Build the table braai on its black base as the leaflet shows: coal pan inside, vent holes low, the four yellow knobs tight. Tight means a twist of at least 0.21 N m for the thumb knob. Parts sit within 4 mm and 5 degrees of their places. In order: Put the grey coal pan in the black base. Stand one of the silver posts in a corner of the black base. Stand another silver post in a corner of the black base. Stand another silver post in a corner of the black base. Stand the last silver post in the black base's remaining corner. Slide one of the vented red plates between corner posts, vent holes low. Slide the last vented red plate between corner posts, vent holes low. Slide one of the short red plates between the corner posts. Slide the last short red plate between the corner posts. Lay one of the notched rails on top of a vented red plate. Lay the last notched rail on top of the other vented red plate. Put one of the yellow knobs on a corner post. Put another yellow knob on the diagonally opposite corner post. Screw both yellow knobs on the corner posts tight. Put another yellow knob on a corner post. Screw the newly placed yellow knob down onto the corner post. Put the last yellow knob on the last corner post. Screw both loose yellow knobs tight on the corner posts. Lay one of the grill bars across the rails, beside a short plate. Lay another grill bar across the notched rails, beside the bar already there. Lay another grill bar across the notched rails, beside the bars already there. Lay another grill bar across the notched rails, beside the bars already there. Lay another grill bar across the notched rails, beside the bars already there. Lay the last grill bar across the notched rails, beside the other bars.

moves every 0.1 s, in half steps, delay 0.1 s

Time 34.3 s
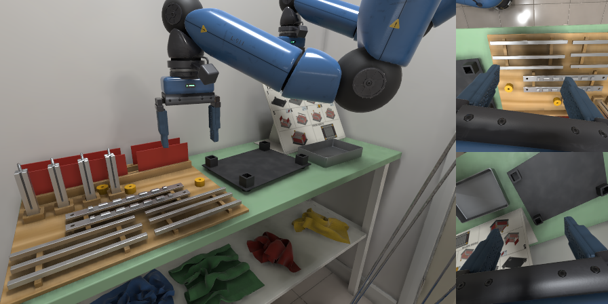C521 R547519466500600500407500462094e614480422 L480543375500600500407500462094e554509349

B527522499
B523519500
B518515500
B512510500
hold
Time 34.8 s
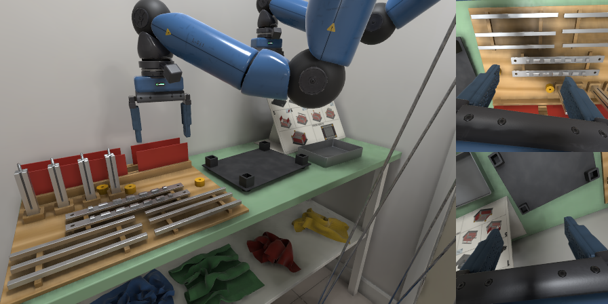C521 R532519475500600500407500463094e598480431 L465543383500600500407500463094e538509358

hold
hold
hold
hold
hold
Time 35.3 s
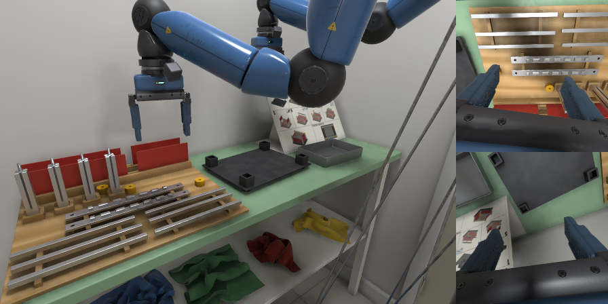C521 R533519474500600500407500463094e597480431 L466542383500600500407500462094e537509359

R516514500500488500460
R540528497500476500460
R557536496500470500460
R565538496500466500460
R567542498500464500460
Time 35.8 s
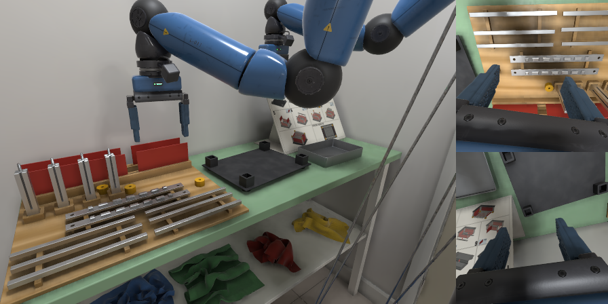C521 R541525474500600500416500446063e603486429 L465543383500600500407500462094e537509359

R564544497500464500500
R561544497500464500500
R560542496500464500500
R563542496500464500500
R565542496500464497500
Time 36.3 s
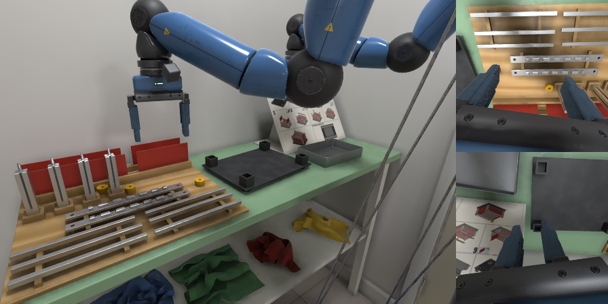C521 R559537473499600500440500420030e617498424 L465543383500600500407500462094e537509359

R565542496500464497500
R563542496500464500500
R564544497500464500500
R564544497500464500500
R563542496500464500500
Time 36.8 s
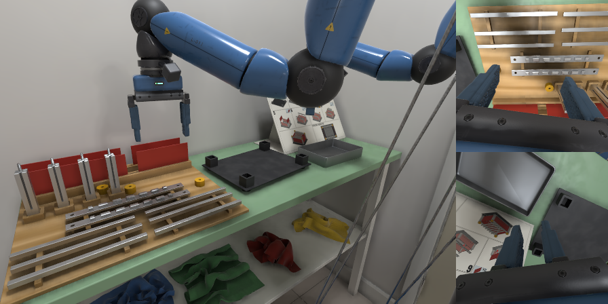C521 R577549472500600500471500404030e631505417 L465543383500600500407500462094e537509359

R563542496500464500500
R563542496502464499500
R563542496502464499500
R564542497500464500500
R564542497500464500500
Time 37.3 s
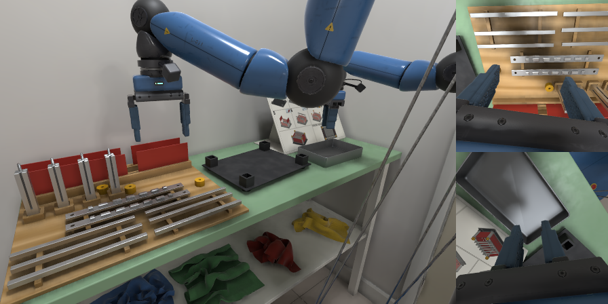C521 R595561471500600500506500400030e642509409 L465543383500600500407500462094e537509359

R563542496500464500500
R563542496502462499500
R563542496502464499500
R561540497500466500500
R551534498500470500500
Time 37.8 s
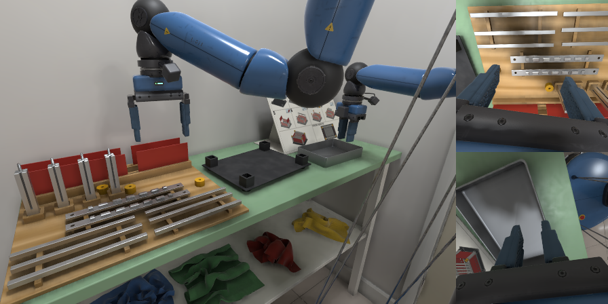C521 R612573470500600500540500408030e649510401 L465543383500600500407500462094e537509359

R537524497502478499500
R520512499502490499500
hold
R500500500500500500500
hold
R497502497
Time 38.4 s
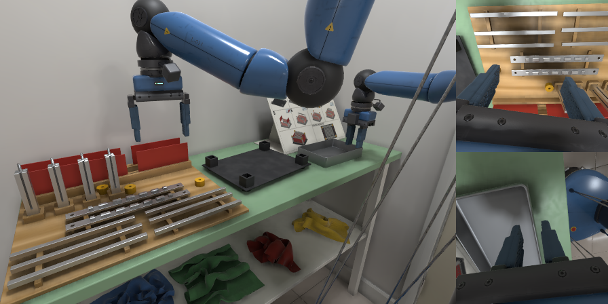C521 R619578470500600500552500414030e652511397 L465543383500600500407500462094e537509359

R484518488
R470534478
R465542475
R467542481
R477532486
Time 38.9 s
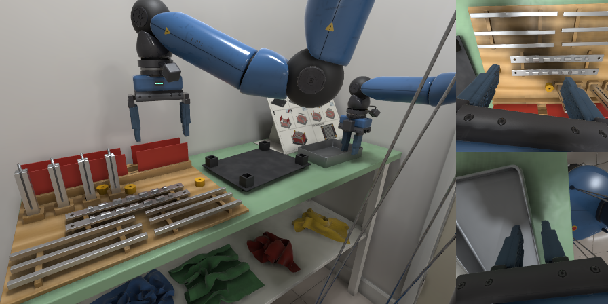C521 R614584466500600500552500414030e651511397 L465543383500600500407500462094e537509359

R484522490
hold
R499502498
R502500499500500500470
hold
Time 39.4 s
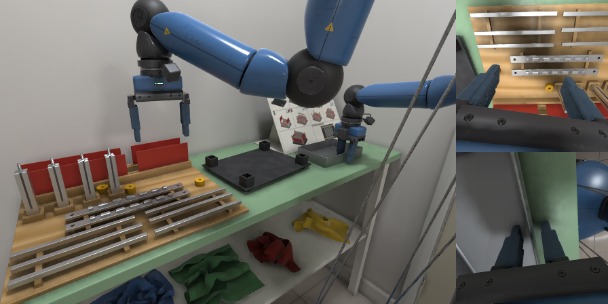C521 R610590464500600500552500414030e651511398 L465543383500600500407500462094e537509359

hold
hold
hold
hold
hold
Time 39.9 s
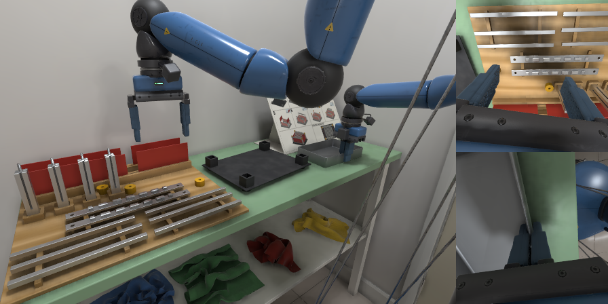C521 R610590464500600500552500414007e651511398 L465543383500600500407500462094e537509359

hold
R500496500
R500480500
R500462500
R498458501
R498464501
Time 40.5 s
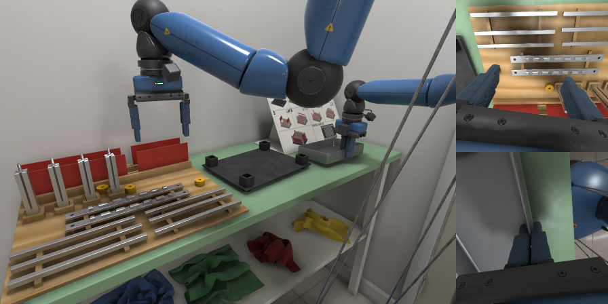C521 R610585464501600499552499414007e651511398 L465543383500600500407500462094e537509359

R500474500
hold
hold
hold
R474480491504498502500
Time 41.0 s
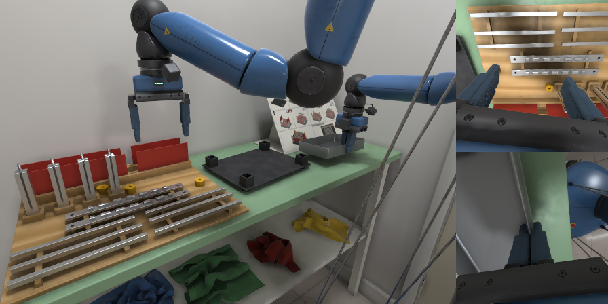C521 R610581464501600499552499414007e651511397 L465543383500600500407500462094e537509359

R449464481505496503500
R446464481
R453474482
R446482481503498503500
R432486477503496503500
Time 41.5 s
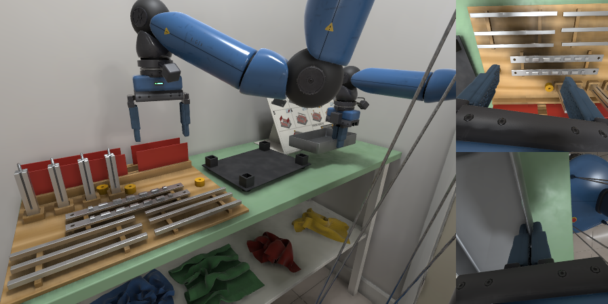C521 R598574459500600501553501415007e650511398 L465543383500600500407500462094e537509359

R416488470503494503500
R403488465504494505500
R401486462504494505500
R401486462504496505500
R400486465504496505500
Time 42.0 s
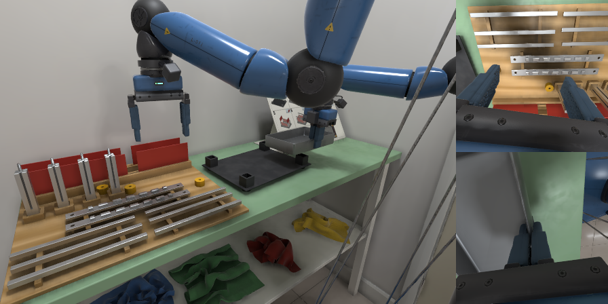C521 R573572450498600503557504418007e641509402 L465543383500600500407500462094e537509359

R405486466504494505500
R421490470
R437494476503496503500
R435500477504496505500
R430504474
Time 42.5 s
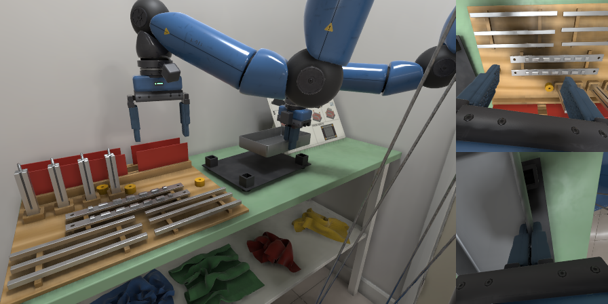C521 R550570442496600505561506421007e627506406 L465543383500600500407500462094e537509359

R434506475504498502500
R446504481504496502500
R470500489
hold
hold
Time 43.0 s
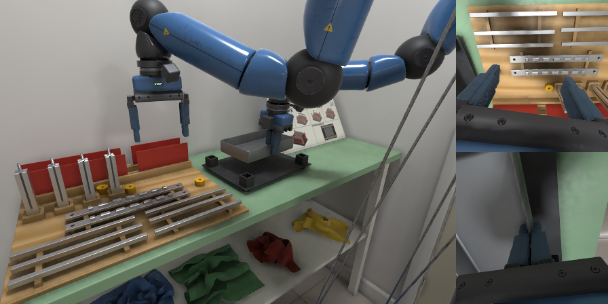C521 R536572437496600507562508422007e614501407 L465543383500600500407500462094e537509359

hold
R501496502503500503500
hold
R499502498
R496508498
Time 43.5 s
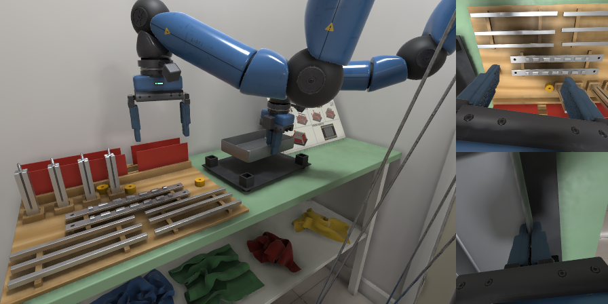C521 R537572437495600507562509422007e615501407 L465543383500600500407500462094e537509359

R497516500501500504500
R500524500
R503528500
R500522500
R500522500
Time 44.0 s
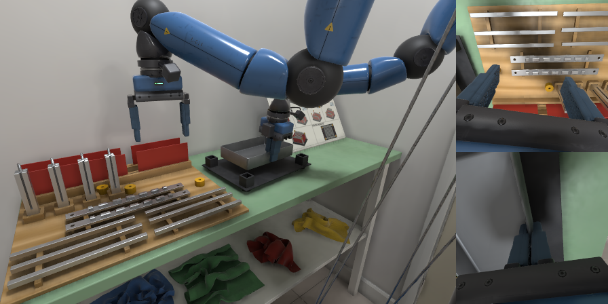C521 R537579437494600506562509422007e614500407 L465543383500600500407500462094e537509359

R500526500
R500524500
R500518500
R500512500
hold
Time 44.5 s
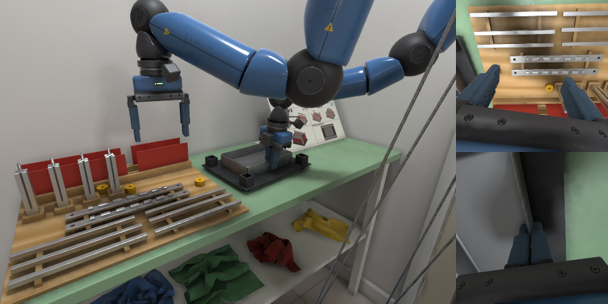C521 R537586437494600507562509422007e611499408 L465543383500600500407500462094e537509359

R502502499
hold
hold
R502504499499500498519
hold
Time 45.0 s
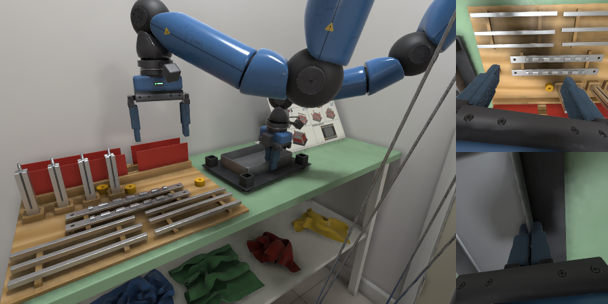C521 R536586437494600507562509422007e611499408 L465543383500600500407500462094e537509359

hold
hold
hold
hold
hold
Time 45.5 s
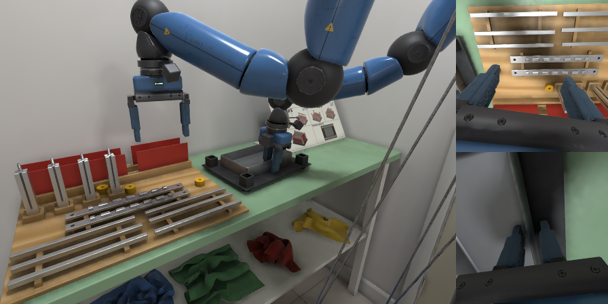C521 R536586437494600506562509422026e610498409 L465543383500600500407500462094e537509359

hold
R500484500 L488502505500498500460
R501458502 L462508514500494500460
R508442503498504501500 L439516524500492500460
R518438508495508504500 L421520531500490500500
R536444517494512508500 L414520532500488500460
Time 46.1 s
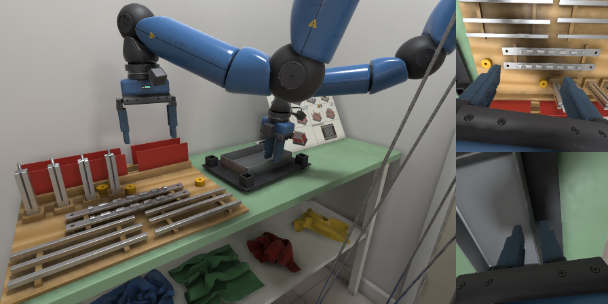C521 R538576437493600506560509421026e614501407 L455546387501600500409500458084e530507361

R556452525489520512500 L413520533501486502465
R570458532488526516500 L415520534500486503500
R575458535486528517500 L417518532500488503500
R578458535487528519500 L427514529501490502500
R578458535489528520500 L440512523501492502500
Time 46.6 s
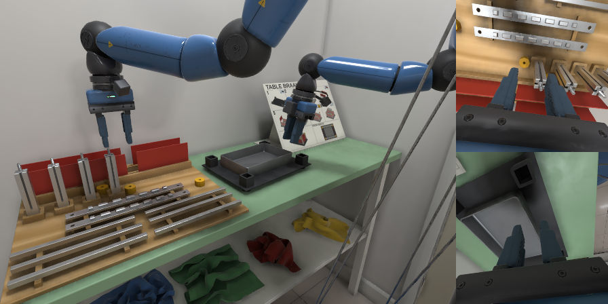C521 R554563445479598499541507409026e633508405 L431552396501600500415500447042e509497369

R577458537489530520500 L462508514500494503500
R577458537490530522500 L485502505
R577458537493528522500
R577456539494528521500 L502498499500500500500
R578456541496530522500
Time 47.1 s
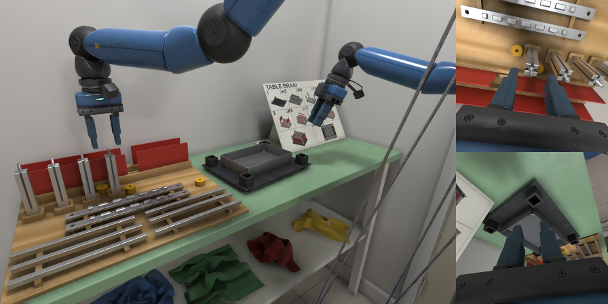C521 R576551455459591499514505401026e650511397 L425553399500600499417500444042e500491372

R576458542496530522500
R575458541498528523500
R576456542501528523500
R576454542501528523500
R576454542501528523500
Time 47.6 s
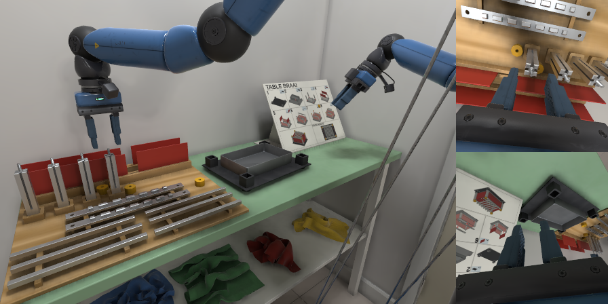C521 R597539467441580511486503401026e656510387 L425553399500600499417500444042e500491372

R570460538501526520500
R556470531503522516500
R535480522504514510500
R514492509
hold
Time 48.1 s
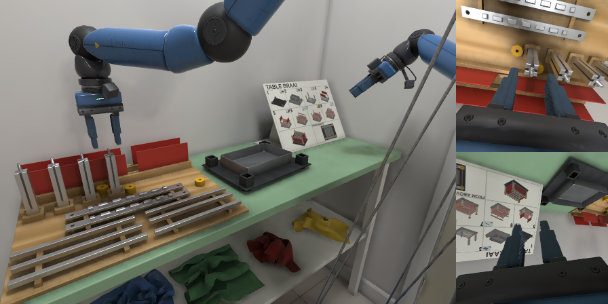C521 R611531475433570524468501405026e654510384 L425553399500600499417500444042e500491372

R500500500
hold
L502508499
L502526499
L502542499
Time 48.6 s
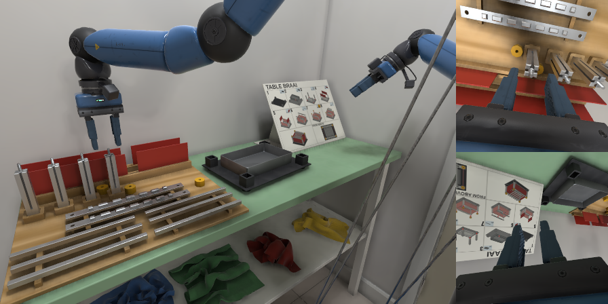C521 R612530475433570524467501406026e654510384 L425555398500600499417500444042e500491372

L500554500
L500554500
L500542500
L500528500
L502522499
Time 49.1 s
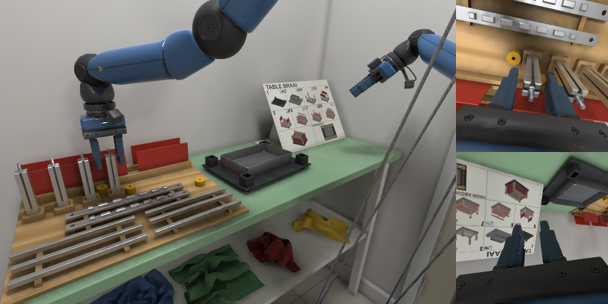C521 R611530475433570524467501406026e654510384 L425568398500600499417500445042e498489373

L502514499
L500506500
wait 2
L500498500500500500460
L500498500500500500460
L500500500500500500460
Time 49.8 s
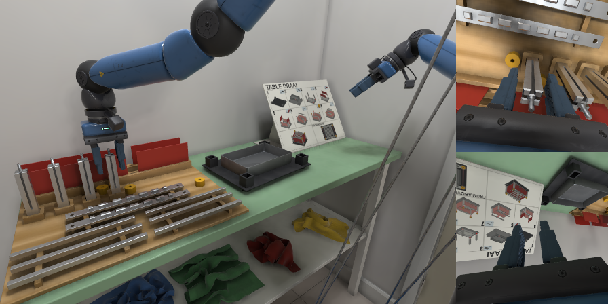C521 R611530475433570524467501406026e654510384 L425570398500600499417500445042e497488373

hold
L502500499500500500469
hold
L500486500
L500462500
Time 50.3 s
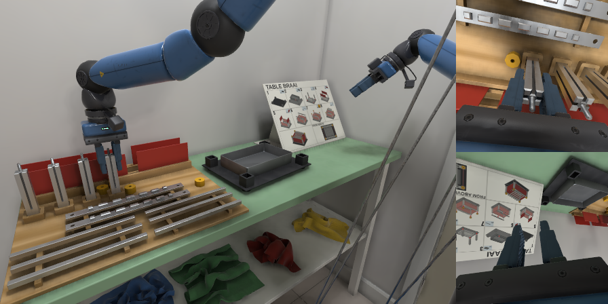C521 R611530475433570524467501406026e654510384 L425570398500600499417500445026e497489373

L500448500
L502448499
L500462500
L500484500
hold
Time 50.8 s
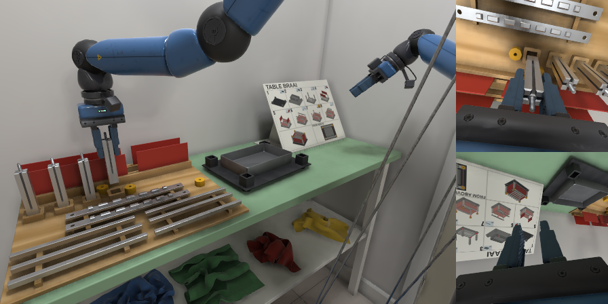C521 R612530475433570524467501406026e654510384 L425559398500600499417500444026e500491372

hold
L524496519
L551494540
L571494555500498500500
L579492561
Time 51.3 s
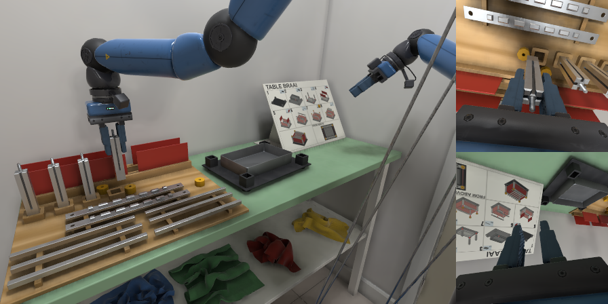C521 R611530475433570524467501406026e654510384 L430559403500600499417500445026e504494373

L582494564
L582494564502498499500
L582494564
L582494564
L582494564500498500500
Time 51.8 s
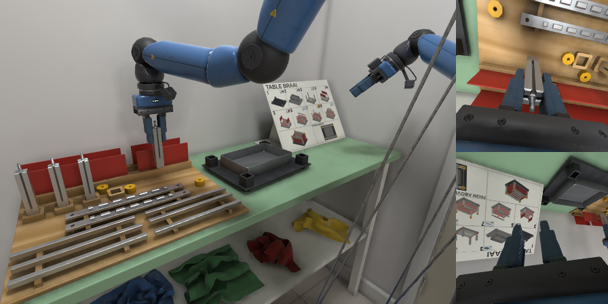C521 R612531475433570524467501406026e654510384 L451557418500600500418500443026e519501376

L582492564
L582492564
L582494564502498499500
L581494562
L581494562
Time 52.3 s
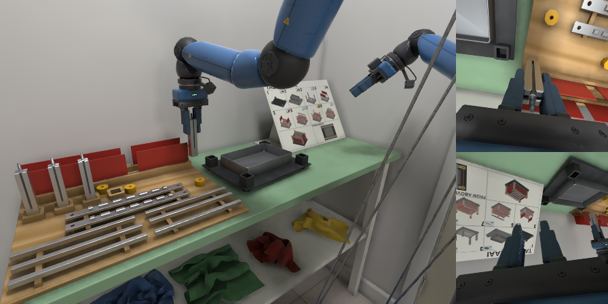C521 R612531475433570524467501406026e654510384 L476555438499600500419499442026e530504379

L582494564500498500500
L582496564
L582496564500498497500
L580496565
L582498564500498500500
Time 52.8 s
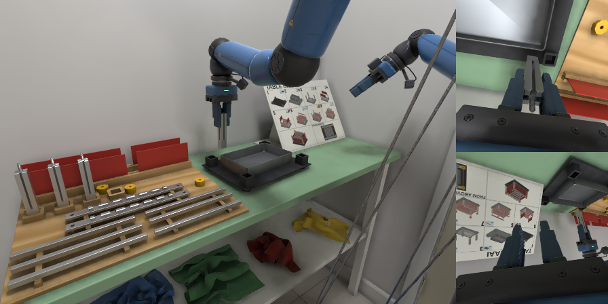C521 R611530475433570524467501406026e654510384 L498555456500600500420500440026e536503386

L582500564
L581498562502498499500
L582498564
L582498564
L578498562500498500500
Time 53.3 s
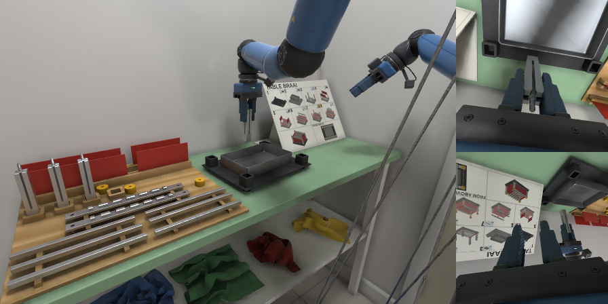C521 R611530475433570524467501406026e654510384 L519555472500600500421500439026e542499397

L568498555
L554500544
L532512525
L515520511
L504514502
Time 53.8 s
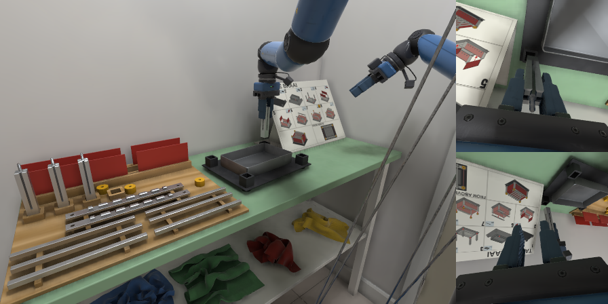C521 R612531475433570524467501406026e654510384 L538556487500600499421499438026e547492408

hold
hold
hold
hold
hold
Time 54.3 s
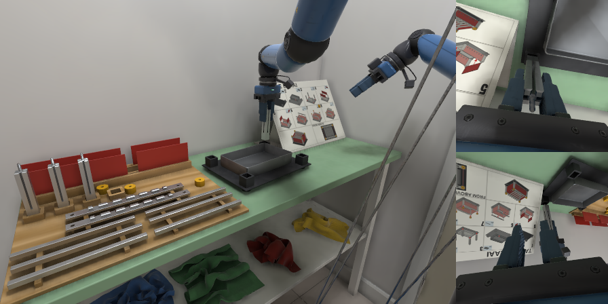C521 R611530475433570524467501406026e654510384 L538558487500600500421500438026e547492409

L500508500
L500516500501500502500
L499520498
L502520499
L502524499
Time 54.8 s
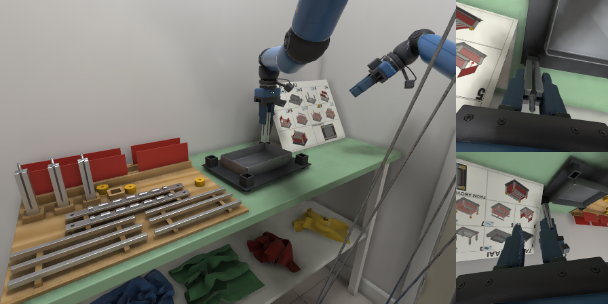C521 R611530475433570524467501406026e654510384 L538561487499600500421500438026e547492409

L500528500
L500526500
L500518500
L502508499
hold
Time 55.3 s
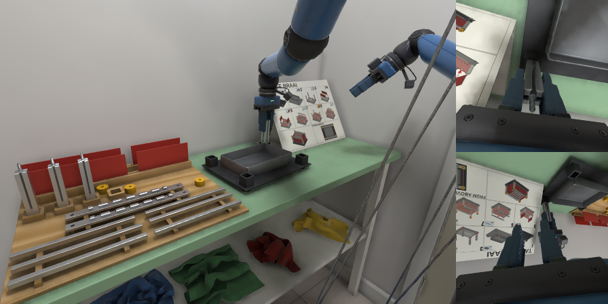C521 R611530475433570524467501406026e654510384 L538568487499600500421499438026e547490410

hold
hold
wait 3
L502500499499500498514
hold
hold
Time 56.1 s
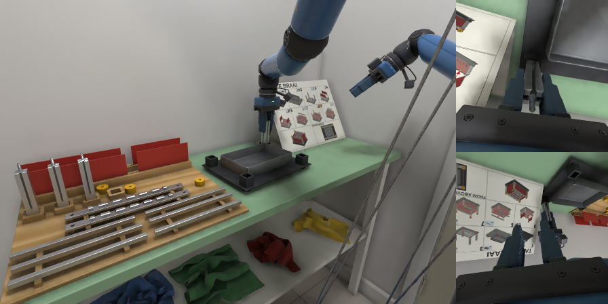C521 R611530475433570524467501406026e654510384 L538569487499600500421499438026e547490410

L503498497500500500500
hold
hold
L500484500
L498458501
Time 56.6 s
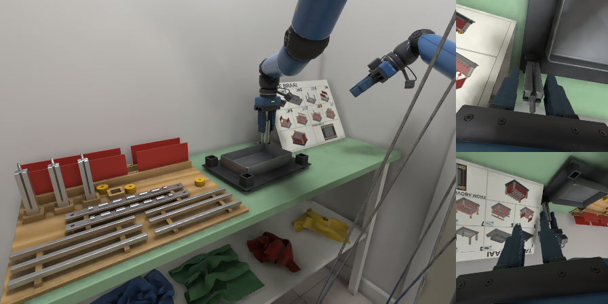C521 R612530475433570524467501406026e654510384 L539568487499600500421499438040e547491410

L499440498
L497434497
L493442492
L485458486
L476470476
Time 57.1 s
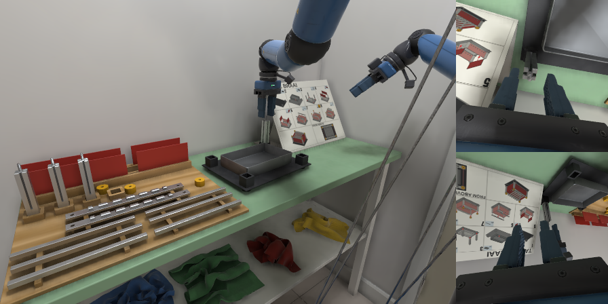C521 R612530475433570524467501406026e654510384 L537553486499600500421500438040e547493407

L464476468
L469482471502500499500
L484492485
hold
hold
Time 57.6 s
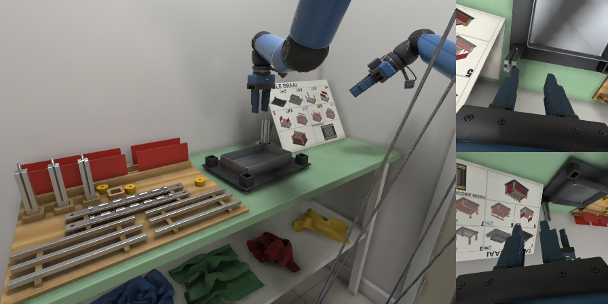C521 R611530475433570524467501406026e654510384 L531548480500600501421501438040e545497401

hold
hold
hold
L500500500
hold
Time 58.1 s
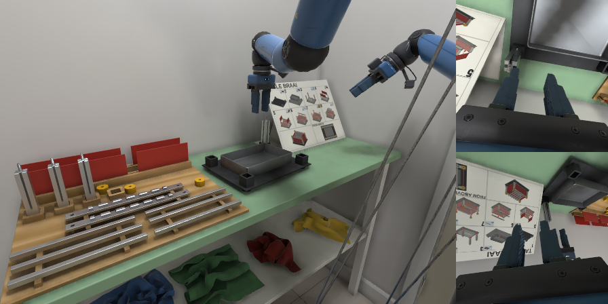C521 R612531475433570524467501406026e654510384 L531548481500600501421500438040e545496402

hold
hold
B500502499
B499509497
B499519493
B499529489
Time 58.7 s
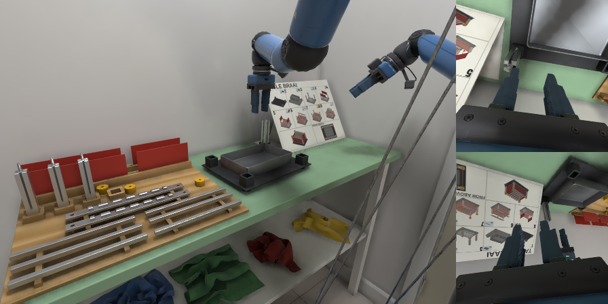C521 R611531474433570524467501406026e652510383 L531548480499600500421500439040e544496401

B499538487
B499545485
B499550482
B499554480
B499555480
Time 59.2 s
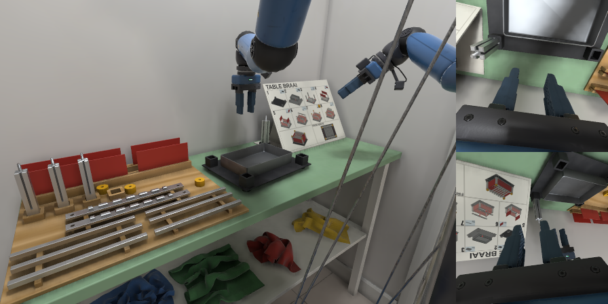C521 R597530466435570528462501408026e634510372 L517548476500600501418500443040e526496396

B499554481
B499552481
B499548482
B499542485
B499535488
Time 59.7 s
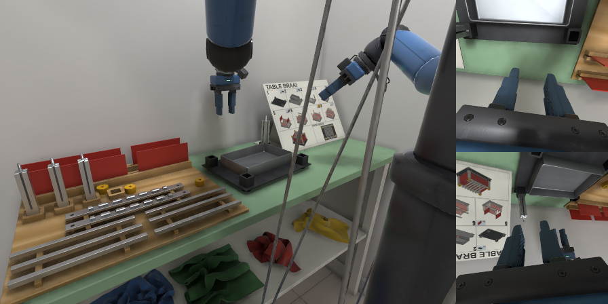C521 R576530454437570533455501411026e608510359 L497548471500600501414501449040e502496392

B499526491
L506498502499500502500 B500516494
B500506497
R507502501499500502500
hold
